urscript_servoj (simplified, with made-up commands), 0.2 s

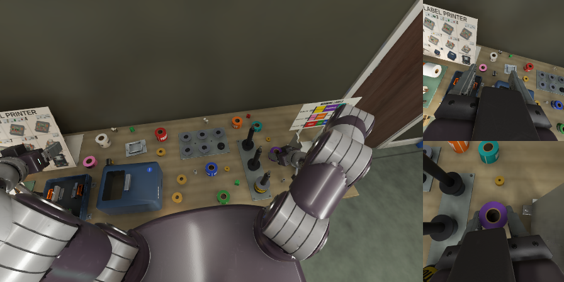R joints 48 64 32 84 -62 -41 0, 427 -395 40, 64 17 -75, 26 -97 0, 54. L joints 57 13 10 134 -71 -41 28, 385 431 377, 79 8 -61, 9 -100 0, 72. Torso joints 888. Base. Camera 10 -12 900, 53 -9 -85, -16 -99 0
right: servoj([0.8299, 1.1201, 0.5559, 1.4678, -1.0899, -0.7213, 0.0005])
right: rq_move(109)
left: servoj([0.9879, 0.2344, 0.1670, 2.3324, -1.2365, -0.7090, 0.4883])
left: rq_move(60)
set_torso([0.888])
set_base([0.000, 0.000, 0.0000])

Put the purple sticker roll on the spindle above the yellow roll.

right: servoj([0.8309, 1.0995, 0.5576, 1.4847, -1.0929, -0.7209, 0.0029])
right: rq_move(123)
set_base([0.000, 0.000, 0.0002])
